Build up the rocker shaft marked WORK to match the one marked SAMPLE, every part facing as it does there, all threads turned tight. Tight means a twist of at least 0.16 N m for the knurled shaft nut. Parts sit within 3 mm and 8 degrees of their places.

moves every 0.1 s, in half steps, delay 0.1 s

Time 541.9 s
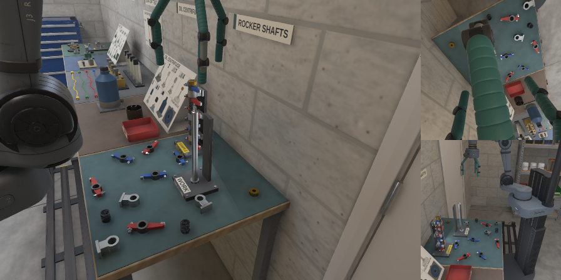C531 R487536379500600507429505429128e436472346

hold
B500500497
B499498490
B499496479
B498495468
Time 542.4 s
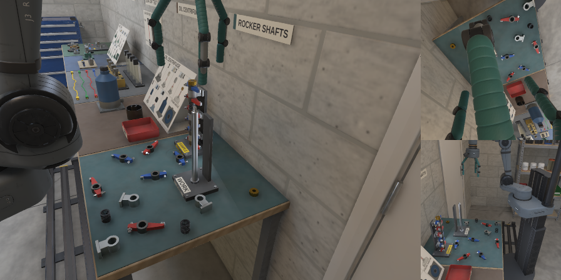C531 R488535377500600507428505431128e436472346

B497494458
B497492449
B497490441
B498489436
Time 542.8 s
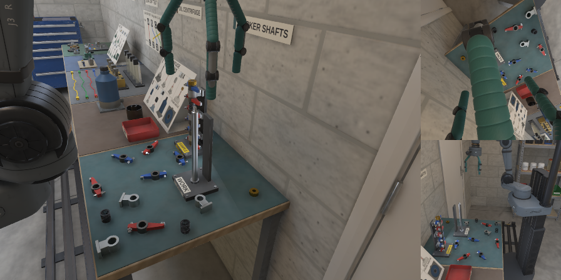C531 R494535359501600507419505441128e439472336

B498488430
B498486425
B498485422
B499485421
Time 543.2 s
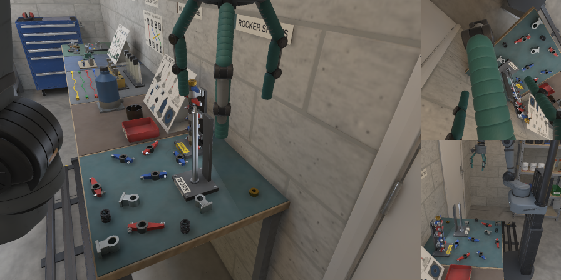C531 R501535328503600507408505460128e441472319

B501486421
B501486422
B502487425
B503488431
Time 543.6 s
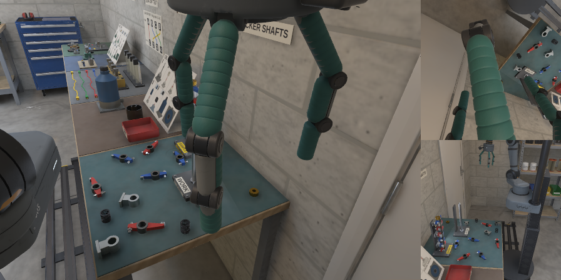C531 R501536295504600506402505483128e441472299

B503489436
B503491442
B503492450
B502494460
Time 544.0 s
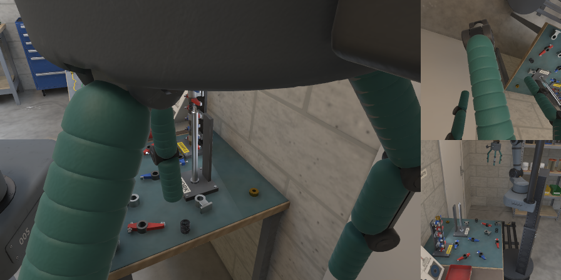C531 R497536269505600505400505502128e438472284

B502495470
B502497480
B501499490
hold
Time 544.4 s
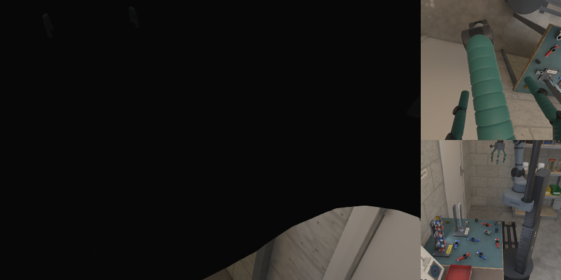C531 R493536258506600505401505510128e436472278

hold
hold
hold
R495510520500492500460
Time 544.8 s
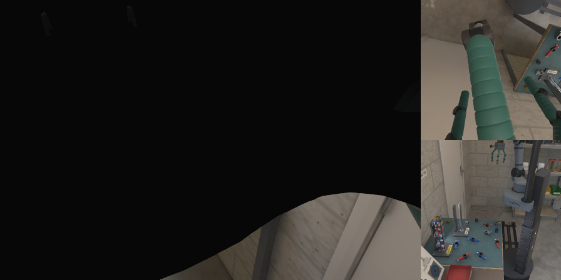C531 R493535259506600505401505510128e436472278

R487520547501482499460
R477532576501470496460
R470540596501460493460
R469544606501452493460
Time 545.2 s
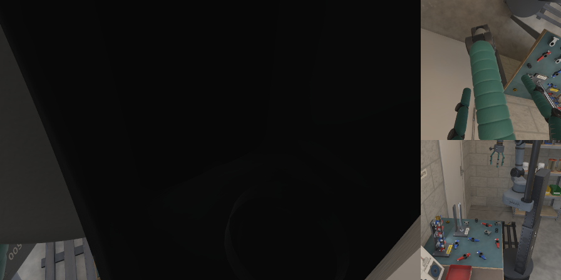C531 R490541271507600506400507493114e430472281

R469546606503448494460e449504500
R471542598503450494460e462502479
R472538588503452494460e474502472
R473536584502452491460e486500471
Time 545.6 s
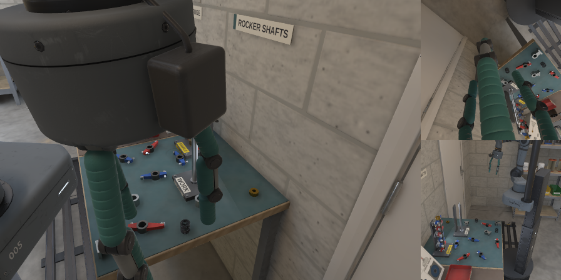C531 R483551293509599509411512457078e419472282

R475536588502450491463e496498475
R472538593502444491500e508496483
R471542598501440490500
R471542598499438489500
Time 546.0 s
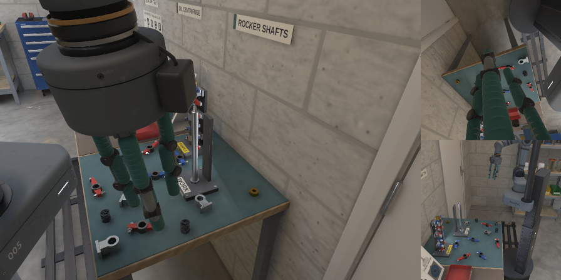C531 R478559312511599512435517425042e418472277

R472542599499438489500
R472540599499438489500e538498526
R472540596499436489500
R468540595498434487500
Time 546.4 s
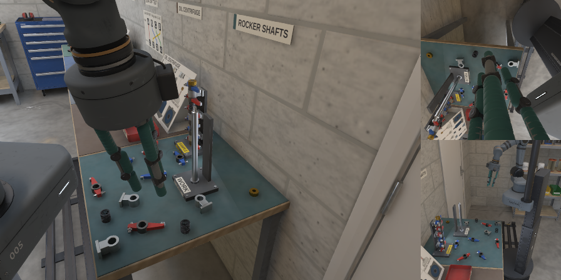C531 R472569333513598516478518404037e426472279

R472540596499434486500
R475542596496436486500
R474540595496436486500
R472538593496434486500
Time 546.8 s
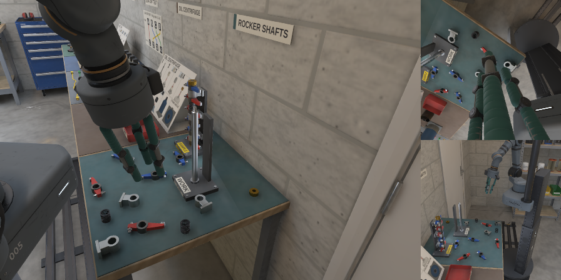C531 R466578354515597519527514405036e435472292

R474538595495434485500
R474540595494436486500
R474542595494436486500
R474542595495436485500
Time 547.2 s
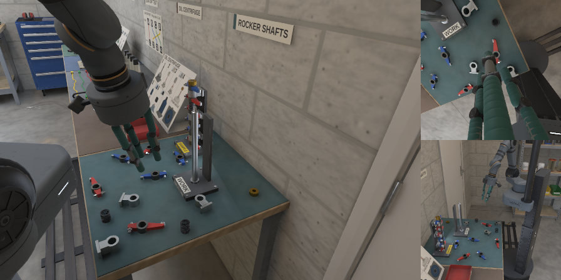C531 R460586374515597521570505429036e441475312

R474540595495436485500
R474540595494436486500
R474540595492436485500
R474540598492438485500
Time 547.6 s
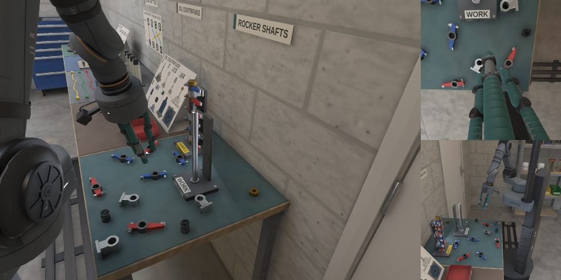C531 R453595394514596523595493470037e442481334

R474542598494438486500
R474542598494438486500
R472544599494438486500
R471544601495440488500
